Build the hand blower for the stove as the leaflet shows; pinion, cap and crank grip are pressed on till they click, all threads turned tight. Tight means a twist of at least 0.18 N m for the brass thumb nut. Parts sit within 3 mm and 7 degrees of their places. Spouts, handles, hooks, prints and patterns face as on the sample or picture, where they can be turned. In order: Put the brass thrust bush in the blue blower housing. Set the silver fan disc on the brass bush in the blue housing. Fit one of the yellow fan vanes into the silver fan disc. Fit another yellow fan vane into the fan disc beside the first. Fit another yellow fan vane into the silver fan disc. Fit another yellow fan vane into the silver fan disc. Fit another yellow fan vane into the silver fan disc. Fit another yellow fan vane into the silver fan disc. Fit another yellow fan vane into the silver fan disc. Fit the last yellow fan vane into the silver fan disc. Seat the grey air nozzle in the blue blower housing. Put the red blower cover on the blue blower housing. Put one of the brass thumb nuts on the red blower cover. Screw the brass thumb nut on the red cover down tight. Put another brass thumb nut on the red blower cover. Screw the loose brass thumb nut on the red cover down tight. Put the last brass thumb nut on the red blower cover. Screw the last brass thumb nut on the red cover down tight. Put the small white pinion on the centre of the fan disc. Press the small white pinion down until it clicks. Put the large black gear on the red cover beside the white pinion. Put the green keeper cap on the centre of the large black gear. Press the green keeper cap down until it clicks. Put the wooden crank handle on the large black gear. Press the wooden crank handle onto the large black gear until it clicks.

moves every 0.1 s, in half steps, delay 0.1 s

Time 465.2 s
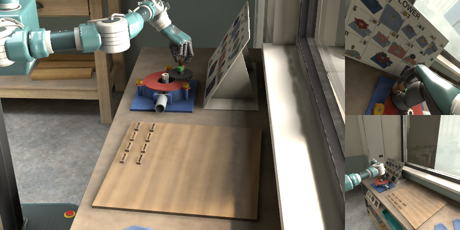C528 R504696723501600499593499463017t517529624i525562625m505561625r490541562l479539556e449645654

Rt499498500i499503500m501503500
Rt499495500i499508500m501507500r500500501
Rt499494500m500507500r500500502l500500501
Rt499496500l500500502
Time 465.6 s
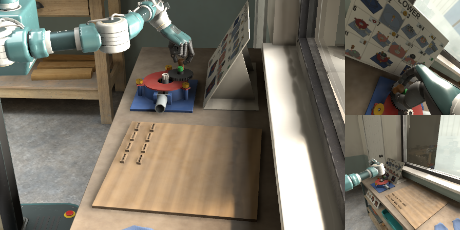C528 R504696723501600499593499463028t516525624i523568625m507567625r490541563l478539557e449645654

R498500502m500503500r500500502
hold
Ri501501500r500499501l501500501
Rr500499501
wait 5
R498490500
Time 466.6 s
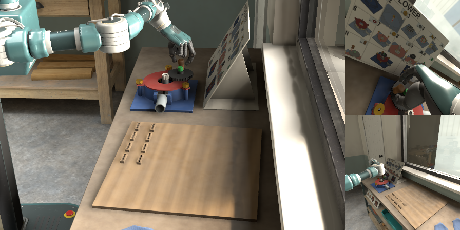C528 R504696723501600499593499463035t515522624i524571625m506572625r490540566l479539559e449645654

R496480500
R492464501
R484454503498500500500
R466446504
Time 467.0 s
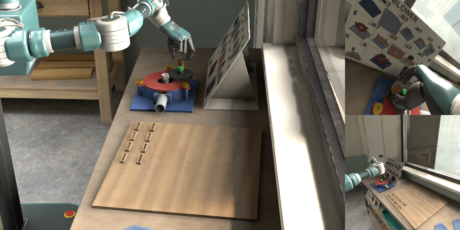C528 R503692723501600499593499463035t515522624i524571625m506572625r490540566l479539559e449644654

R445442506
R431440507e495458492
R425438509e490440497
R423440511e486434499
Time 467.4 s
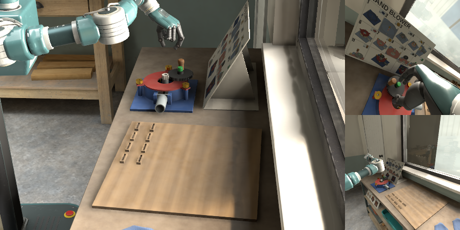C528 R492680724502600499593498463035t515522624i524571625m506572625r490540566l479539559e449637653

R425444509e482430501
R437454508e482438503
R454464505e484452503
R474480504e492476503
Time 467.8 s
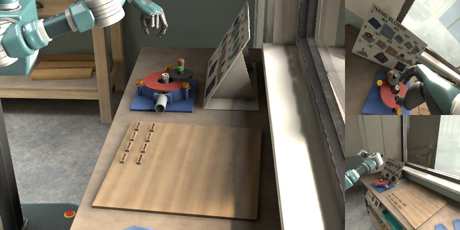C528 R478669726502600499593498463035t515522624i524571625m506572625r490540566l479539559e445623653

hold
hold
hold
hold
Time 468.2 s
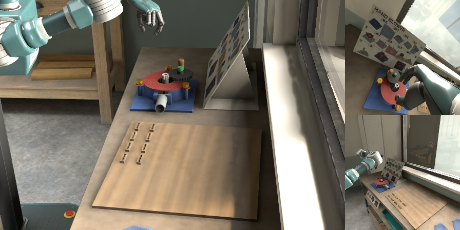C528 R476668726501600499593498463035t515522624i524571625m506572625r490540566l479539559e444620653

Rt500497501i500505501m500502501r500500501
Rt499486502i499516502m500511502r500498512l500499504
Rt500475501i498527501m499523502r498513541l501500525
Rt500471498i497526498m498529500r497540553l497523546
Rt500479497i498517496m498523498r497565539l492558539
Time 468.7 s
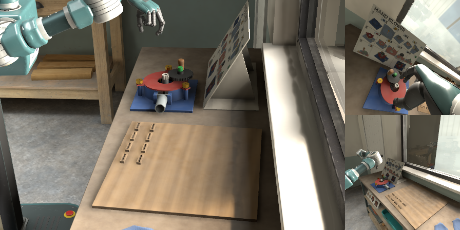C528 R476668726501600499593499463062t515509626i523589628m506583627r490538583l480537568e444620653

Rr499548515l491560517
Rr500528500l497537498
Rr500512498l500514495
Rr500507499l501507496
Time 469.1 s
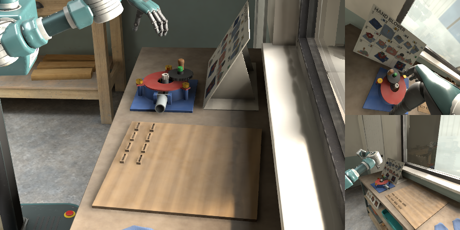C528 R476668726501600499593499463096t515488623i521601626m504606625r487600623l471597606e444620653

hold
hold
hold
hold
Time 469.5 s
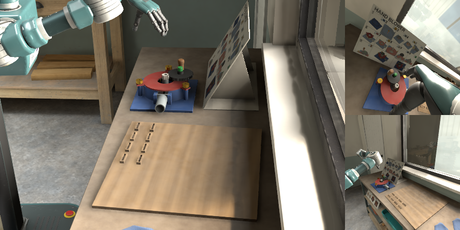C528 R476668726501600499593499463096t515488623i521601626m504606625r487607622l473601604e444620653

hold
hold
hold
hold
